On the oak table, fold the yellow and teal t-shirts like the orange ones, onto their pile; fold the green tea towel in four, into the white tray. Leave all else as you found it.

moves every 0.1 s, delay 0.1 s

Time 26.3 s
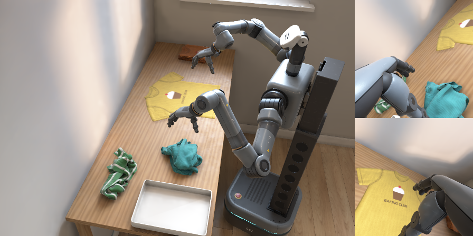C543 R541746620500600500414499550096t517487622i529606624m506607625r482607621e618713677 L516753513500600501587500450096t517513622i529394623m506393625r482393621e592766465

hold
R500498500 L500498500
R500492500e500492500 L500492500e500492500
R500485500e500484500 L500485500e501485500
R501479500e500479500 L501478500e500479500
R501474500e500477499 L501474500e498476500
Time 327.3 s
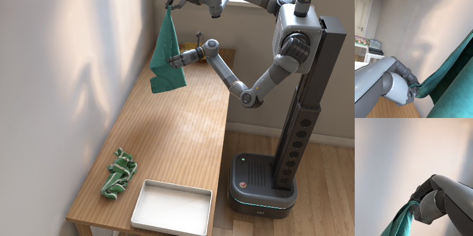C543 R497663628429570491436441549000t517546620i524558625m506556624r487552621e586664700 L499722604413544522535524591000t518455620i524442625m506446623r487450621e597743550

R513501513504497497500 L506488488488510498500
R513501513505498497500 L506487489489509497500
R513502514505498497500 L506486490488509497500
R512502514504497496500 L506485492488510497500
R512502513504497496500e514495514 L506484493488510497500e497491479
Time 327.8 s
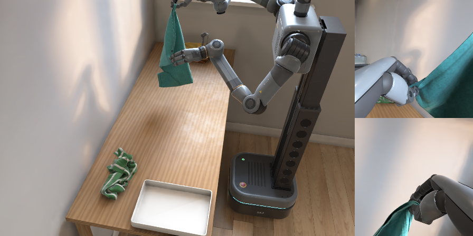C543 R503665635433574494431440540000t517546620i524558625m506556624r487552621e592664709 L502716598420554526552540575000t518454620i524442625m506446623r487450621e598742538

R513502513504498497500e514494514 L507484493488509497500e495489479
R513503513504498497500 L507483494488509498500
R513503513505497497500 L506482495489510498500
R512503513505497497500 L506481496489510497500
R512504514504497497500 L507481497488509497500
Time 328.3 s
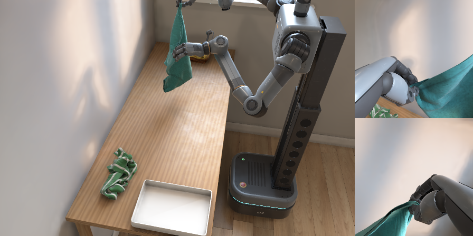C543 R510666643438578497425442532000t517546620i524558625m506556624r487552621e599662716 L506708595428564527566552554000t518454620i524442625m506446623r487450621e596736527

R512504514504497497500 L507481498488509497500
R513504514505498497500 L507480500488510497500
R513505513505498496500 L507479501488510497500t504475487e487481490
R513505512504497497500 L507478502488510497500e485480492
R512505513504497497500 L507478503488510497500e485481495
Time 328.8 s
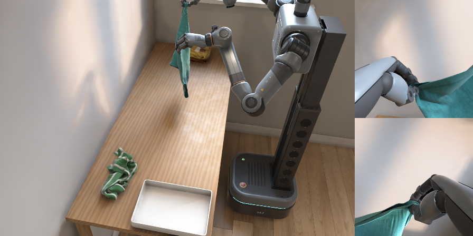C543 R517669650442582501421444523000t517546620i524558625m506556624r487552621e608662723 L510698594436573524577557528000t518454620i524443625m506445624r487450621e591728521

R512505514504497497500 L507478504488509497500i498523490e485481497
R513505514504497497500 L508477506488509497500e483479499
R513506513505498497500 L508478507488509497500m500509496
R513506513505498497500 L509477508488510497500t504475486r500501500
R512506513504497496500 L509477510489510497500
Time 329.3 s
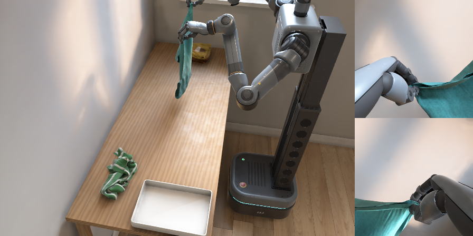C543 R525672658447584506417447513000t517546620i524558625m506556624r487552621e620660730 L515685597445582516583556497000t518454621i524442625m506445624r487450621e580715521

R512506513504497496500 L508476512489510497500
R512506512504498497500 L508478512489509497500e482470504
R508504508 L505486508493506499500e490477499
R502501503501499500500 L502495502
hold
